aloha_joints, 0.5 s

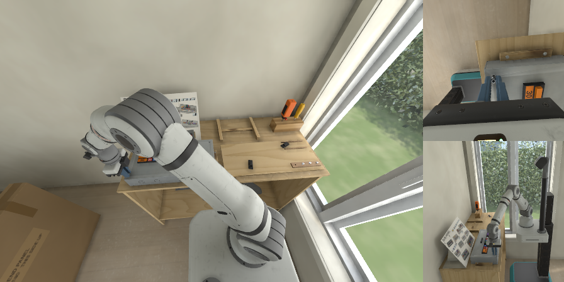R joints -60 39 90 0 51 150, 353 511 96, 0 -1 -100, 100 0 0, 10. Torso joints 545. Base. Head -5 49. Camera 1 143 694, 65 -6 -76, -9 -100 0
[-1.050, 0.677, 1.577, -0.003, 0.897, 2.625, 0.09, 0.545, 0.000, 0.000, 0.000, -0.086, 0.856]

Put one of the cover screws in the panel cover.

[-1.050, 0.699, 1.580, -0.002, 0.872, 2.625, 0.00, 0.545, 0.000, 0.000, 0.000, -0.085, 0.856]
